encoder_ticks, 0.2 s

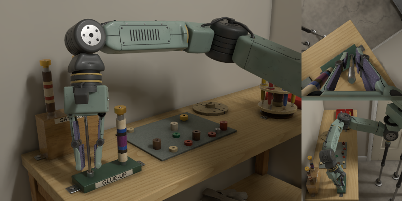R joints 32 105 -86 90 121 -85 119, 714 207 54, -16 28 -95, 86 50 0, 22. Torso joints 602. Camera 314 702 374, 44 -85 -30, -89 -45 -2
2407,3239,1067,3068,3428,1086,3398,22,602

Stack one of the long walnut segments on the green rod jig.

2401,3275,1091,3039,3463,1052,3395,26,602
